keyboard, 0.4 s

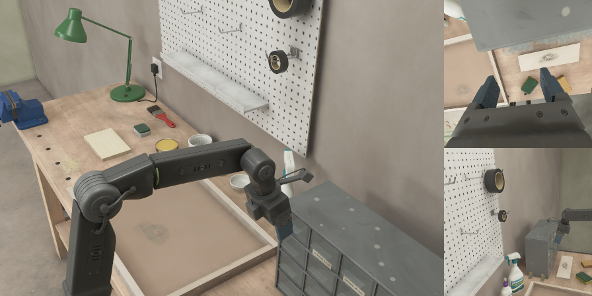R 114 747 849, 23 96 15, 54 1 -84, 76. Camera 1046, 0 54 84, 100 0 0

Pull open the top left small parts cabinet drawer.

> d16 f18 w3 i1 q1 l1
